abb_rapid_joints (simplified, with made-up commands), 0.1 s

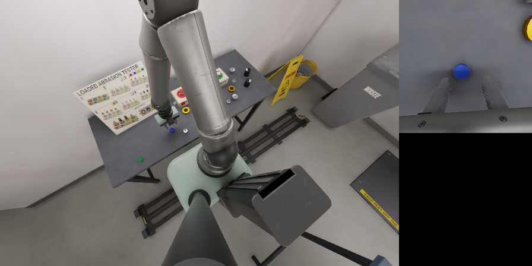R joints 1 29 18 142 -40 14 54, 342 84 68, 0 0 -100, 1 -100 0, 47. Torso joints 534. Base. Camera -20 120 754, 31 -20 -93, -53 -85 0
MoveAbsJ [1.3,28.9,18.2,141.8,-40.0,13.6,53.6], v10, fine, tool0;
g_MoveTo 47.1;
Set_torso [533.7];
Set_base [0.0,0.0,0.0];

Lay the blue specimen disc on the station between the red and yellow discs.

MoveAbsJ [-0.9,29.4,17.0,141.8,-40.3,12.7,55.0], v100, fine, tool0;
